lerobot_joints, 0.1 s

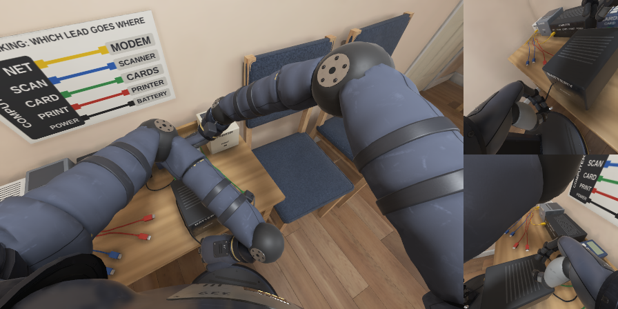R joints 101 -18 -144 64 20 48 112, 398 189 168, -52 -1 -85, -1 100 0, 20, tips 15 29 124, 24 64 125, 7 65 126, -10 40 66, -21 39 60. L joints 68 1 -118 115 -100 106 52, 231 71 73, 13 4 -99, 26 -96 -1, 7, tips 13 -36 124, 23 -58 125, 7 -60 125, -10 -43 56, -22 -42 51. Torso joints 743. Base. Head 9 54. Camera 122 11 685, 57 9 -81, 15 -99 0
{"right_j1.pos": 100.5, "right_j2.pos": -18.2, "right_j3.pos": -144.4, "right_j4.pos": 64.0, "right_j5.pos": 19.9, "right_j6.pos": 47.6, "right_j7.pos": 112.4, "right_grip.pos": 21, "right_thumb_x.pos": 14.9, "right_thumb_y.pos": 29.3, "right_thumb_z.pos": 124.0, "right_index_x.pos": 23.5, "right_index_y.pos": 64.2, "right_index_z.pos": 125.1, "right_middle_x.pos": 6.7, "right_middle_y.pos": 64.6, "right_middle_z.pos": 125.6, "right_ring_x.pos": -9.8, "right_ring_y.pos": 40.0, "right_ring_z.pos": 65.8, "right_little_x.pos": -21.4, "right_little_y.pos": 38.6, "right_little_z.pos": 60.0, "left_j1.pos": 67.6, "left_j2.pos": 1.1, "left_j3.pos": -118.5, "left_j4.pos": 115.3, "left_j5.pos": -99.6, "left_j6.pos": 105.8, "left_j7.pos": 52.4, "left_grip.pos": 8, "left_thumb_x.pos": 13.0, "left_thumb_y.pos": -36.3, "left_thumb_z.pos": 124.0, "left_index_x.pos": 23.2, "left_index_y.pos": -57.7, "left_index_z.pos": 124.9, "left_middle_x.pos": 6.9, "left_middle_y.pos": -59.5, "left_middle_z.pos": 125.0, "left_ring_x.pos": -10.5, "left_ring_y.pos": -42.7, "left_ring_z.pos": 56.0, "left_little_x.pos": -21.9, "left_little_y.pos": -42.0, "left_little_z.pos": 50.9, "t1.pos": 743.4, "forward.pos": 0.0, "left.pos": 0.0, "turn_left.pos": 0.0, "pan.pos": 8.6, "tilt.pos": 54.4}

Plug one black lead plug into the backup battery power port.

{"right_j1.pos": 99.0, "right_j2.pos": -19.0, "right_j3.pos": -143.8, "right_j4.pos": 61.3, "right_j5.pos": 17.6, "right_j6.pos": 50.1, "right_j7.pos": 113.4, "right_grip.pos": 21, "right_thumb_x.pos": 15.0, "right_thumb_y.pos": 29.3, "right_thumb_z.pos": 123.9, "right_index_x.pos": 22.8, "right_index_y.pos": 63.9, "right_index_z.pos": 125.9, "right_middle_x.pos": 7.2, "right_middle_y.pos": 64.3, "right_middle_z.pos": 125.6, "right_ring_x.pos": -9.8, "right_ring_y.pos": 40.3, "right_ring_z.pos": 65.5, "right_little_x.pos": -21.2, "right_little_y.pos": 38.6, "right_little_z.pos": 60.0, "left_j1.pos": 67.7, "left_j2.pos": 0.4, "left_j3.pos": -119.2, "left_j4.pos": 115.1, "left_j5.pos": -100.9, "left_j6.pos": 105.7, "left_j7.pos": 50.6, "left_grip.pos": 0, "left_thumb_x.pos": 16.1, "left_thumb_y.pos": -59.1, "left_thumb_z.pos": 114.3, "left_index_x.pos": 21.1, "left_index_y.pos": -45.4, "left_index_z.pos": 120.0, "left_middle_x.pos": 5.4, "left_middle_y.pos": -47.9, "left_middle_z.pos": 119.7, "left_ring_x.pos": -10.7, "left_ring_y.pos": -43.0, "left_ring_z.pos": 55.8, "left_little_x.pos": -21.4, "left_little_y.pos": -41.3, "left_little_z.pos": 51.0, "t1.pos": 745.0, "forward.pos": 0.0, "left.pos": 0.0, "turn_left.pos": 0.0, "pan.pos": 8.5, "tilt.pos": 54.4}
